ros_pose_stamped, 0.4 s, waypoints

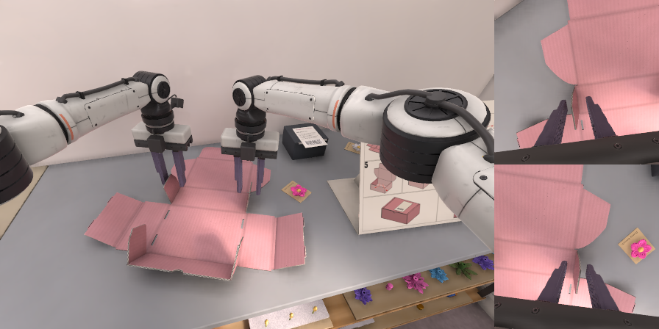R 577 -28 53, -7 1 -100, -19 -98 0, 39. L 617 181 52, -6 1 -100, -19 -98 0, 39. Base. Camera 154 -4 500, 76 -3 -65, -4 -100 0
right_pose: {position: {x: 0.5771, y: -0.0279, z: 0.0527}, orientation: {x: -0.995, y: 0.095, z: 0.034, w: 0.004}}
right_gripper: {position: 0.0395}
left_pose: {position: {x: 0.6167, y: 0.1809, z: 0.0523}, orientation: {x: -0.995, y: 0.095, z: 0.032, w: 0.004}}
left_gripper: {position: 0.0395}
base: {forward: 0.0000, left: 0.0000, turn_left: 0.000}

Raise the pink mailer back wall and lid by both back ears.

right_pose: {position: {x: 0.5769, y: -0.0275, z: 0.0527}, orientation: {x: -0.995, y: 0.095, z: 0.033, w: 0.004}}
right_gripper: {position: 0.0005}
left_pose: {position: {x: 0.6168, y: 0.1808, z: 0.0524}, orientation: {x: -0.995, y: 0.093, z: 0.033, w: 0.003}}
left_gripper: {position: 0.0005}
base: {forward: -0.0001, left: -0.0001, turn_left: 0.000}
